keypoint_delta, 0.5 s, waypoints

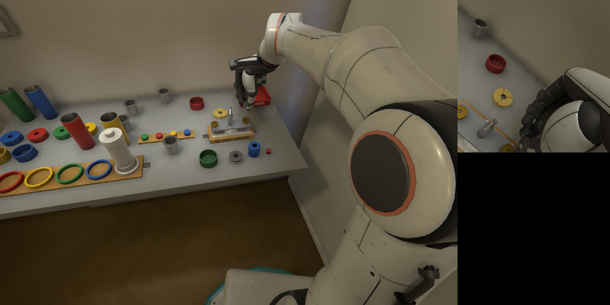R 60 442 632, 0 100 1, -31 -1 95, 14, tips 22 45 177, 34 82 178, 9 78 178, -14 61 79, -31 60 72. Base. Camera 556, 0 74 67, 100 0 0

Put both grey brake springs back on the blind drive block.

R451449463496499511504500487t501510497i499495498m500496498r500500500l501499501 B500500500
